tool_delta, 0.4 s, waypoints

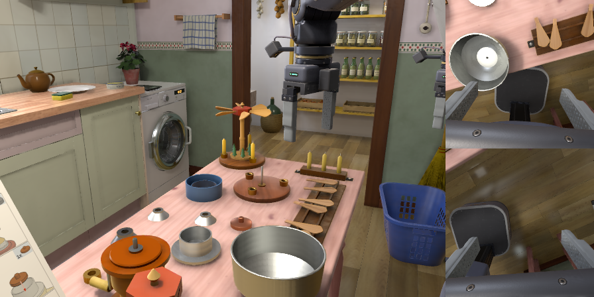R 542 216 877, 0 100 0, 73 0 68, 110. L 162 182 679, 0 100 0, 73 0 68, 110. Base. Camera 482, 0 31 95, 100 1 0

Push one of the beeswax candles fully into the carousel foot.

R501502501500500500500 L501502501500500500500 B548434532
